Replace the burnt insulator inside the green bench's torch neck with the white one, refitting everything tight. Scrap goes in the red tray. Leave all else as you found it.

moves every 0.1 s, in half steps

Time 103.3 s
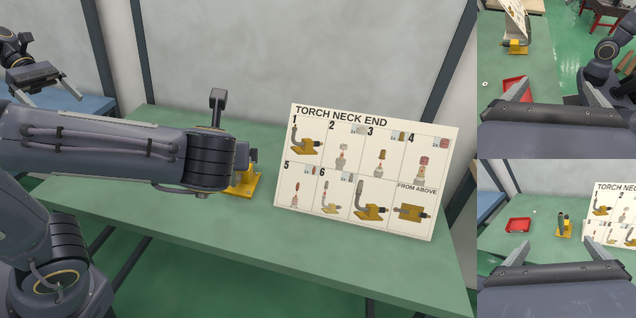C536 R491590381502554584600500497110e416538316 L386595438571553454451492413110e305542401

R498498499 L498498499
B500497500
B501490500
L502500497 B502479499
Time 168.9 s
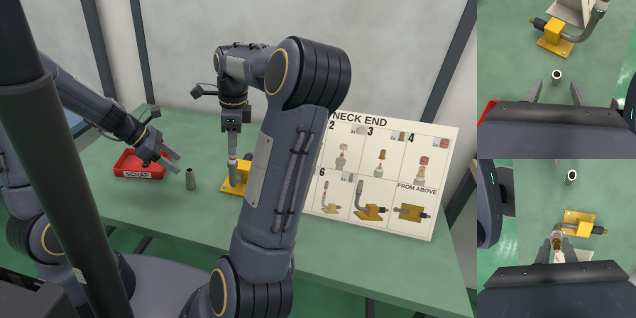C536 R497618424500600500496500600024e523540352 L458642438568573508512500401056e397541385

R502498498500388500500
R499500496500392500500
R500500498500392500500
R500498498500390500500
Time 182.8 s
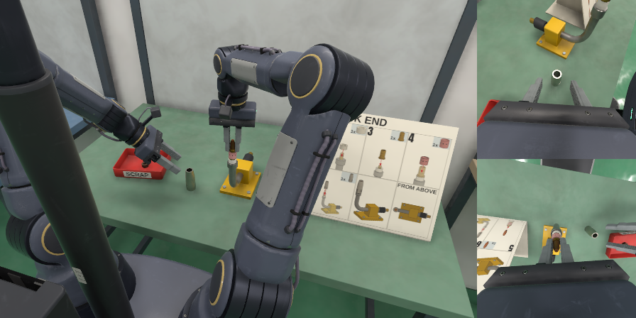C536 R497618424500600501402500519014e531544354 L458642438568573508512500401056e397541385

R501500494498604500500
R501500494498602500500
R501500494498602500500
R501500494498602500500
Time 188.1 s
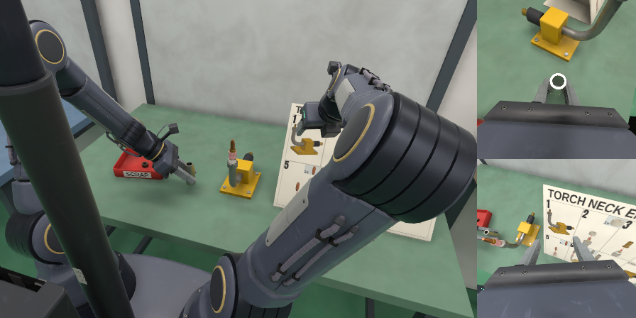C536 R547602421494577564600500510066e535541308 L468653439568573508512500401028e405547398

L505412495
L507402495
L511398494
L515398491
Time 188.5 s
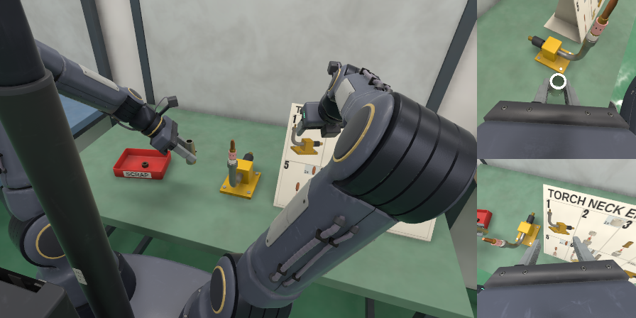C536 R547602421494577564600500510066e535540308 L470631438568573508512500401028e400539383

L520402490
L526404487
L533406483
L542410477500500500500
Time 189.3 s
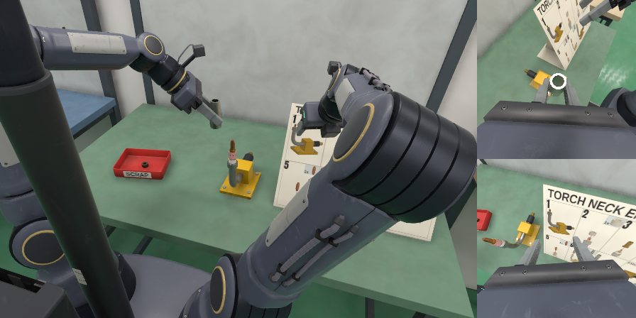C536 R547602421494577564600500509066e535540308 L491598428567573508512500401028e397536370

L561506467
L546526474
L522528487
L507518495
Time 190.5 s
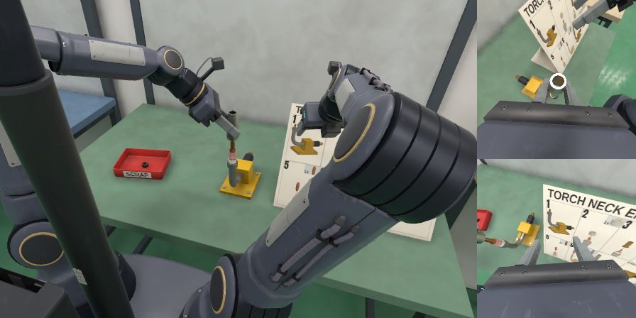C536 R547602421494577564600500510066e535540308 L500604424568573508512500401028e404536371

hold
hold
L500504498
L500512498
L498522498
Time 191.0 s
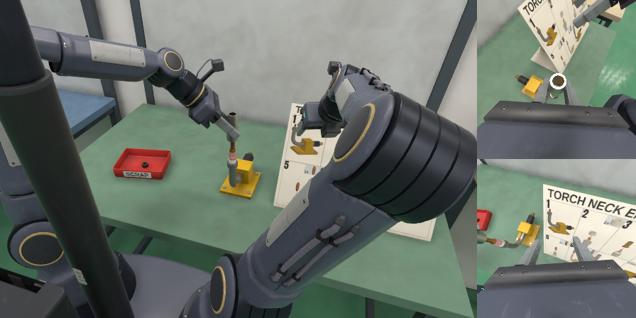C536 R547602421494577564600500510066e535540308 L500606424568573508512500401028e404536372

L498530498
L500534498
L500534498
L498534498
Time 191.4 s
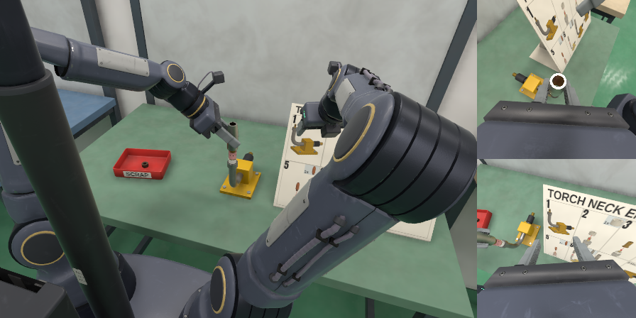C536 R547602421494577564600500510066e535540308 L500613424568573508512500401028e406536374

L498530498
L497528496
L498526498
L498524498
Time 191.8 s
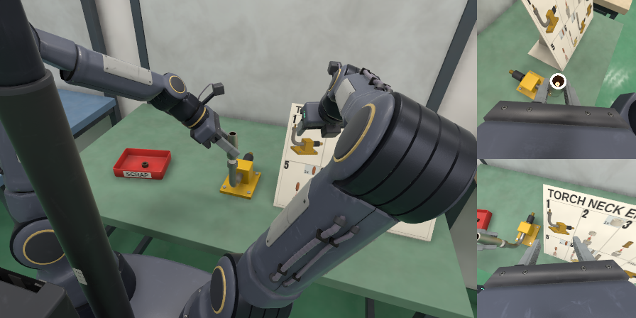C536 R547602421494577564600500510066e535540308 L500620424568573508512500401028e408537377

L498522498
L498516498
L498512498
L498512498
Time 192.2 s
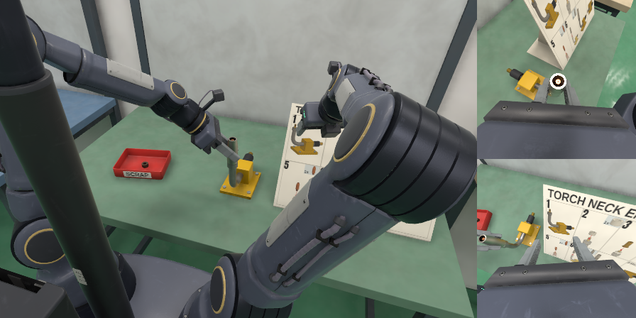C536 R547602420494577564600500510066e535540308 L500623424568573508512500401028e409537378

L498512498
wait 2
L498510498
L498508498
L498502498
L498498498
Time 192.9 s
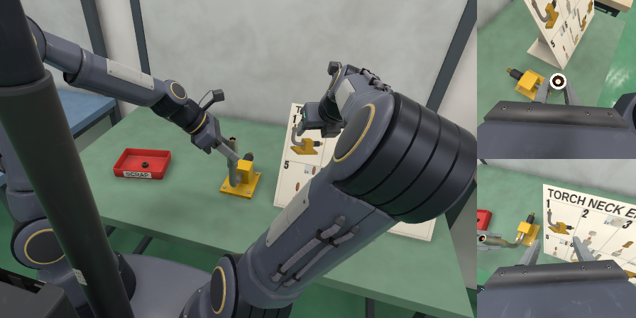C536 R547602421494577564600500510066e535540308 L500623424568573508512500401028e409537378

R498498498 L498496498
L498494498
L498492498
hold
hold
L498494498
L498496498500500500516
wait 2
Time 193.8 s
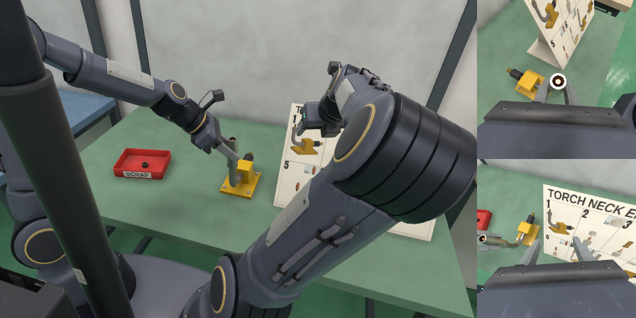C536 R547602421494577564600500510066e535540308 L500623424568573508512500401028e409537378

hold
hold
hold
L496502499500500500521
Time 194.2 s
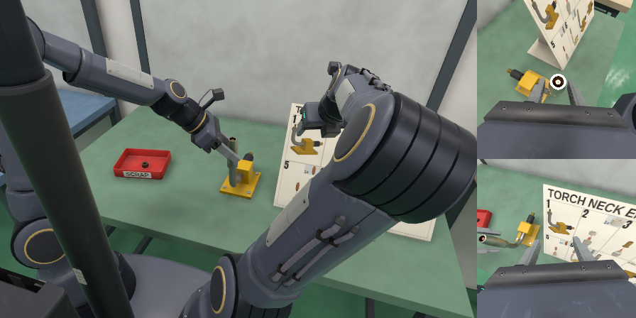C536 R547602420494577564600500510066e535540308 L500623424568573508512500401051e409537378

L493496497
L487488496
L476478495
L464468495
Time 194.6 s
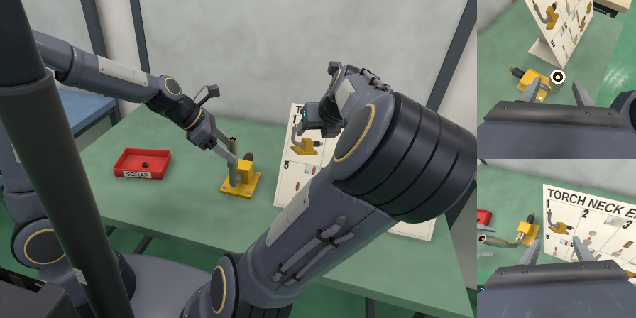C536 R547602421494577564600500510066e535540308 L496619424568573508512500401065e406537376

L453458497
L443454499
L433454501
L425452503
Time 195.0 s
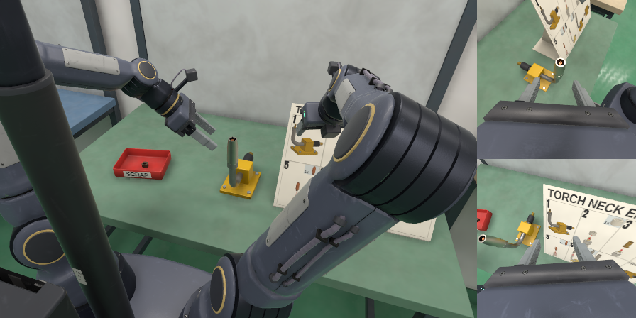C536 R547602421494577564600500510066e535540308 L483609424568573508512500401065e393537369

L427454502
L435458503
L452468504
L472482502
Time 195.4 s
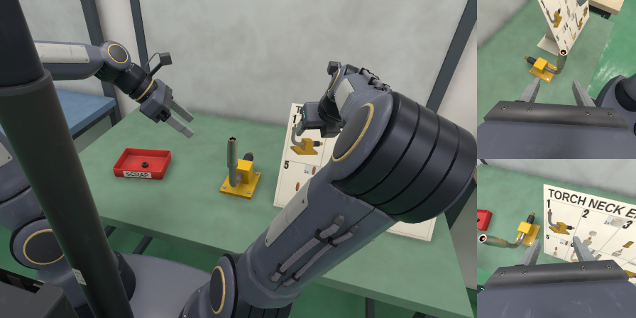C536 R547602420494577564600500510066e535540308 L471601425568573508512500401065e382539363

L485492499
hold
hold
hold
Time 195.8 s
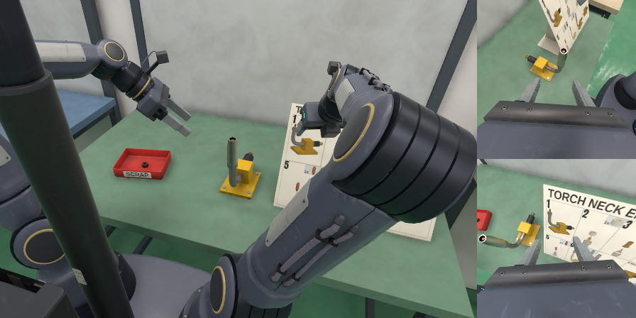C536 R547602421494577564600500510066e535540308 L470601425568573508512500401065e381539362

hold
hold
hold
L500498498
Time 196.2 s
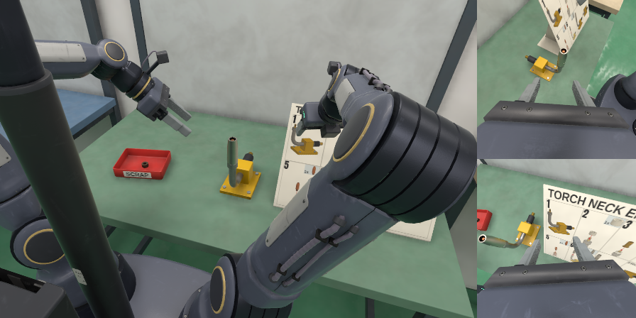C536 R547602421494577564600500510066e535540308 L470601425568573508512500401065e381539362

hold
hold
hold
hold
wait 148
done
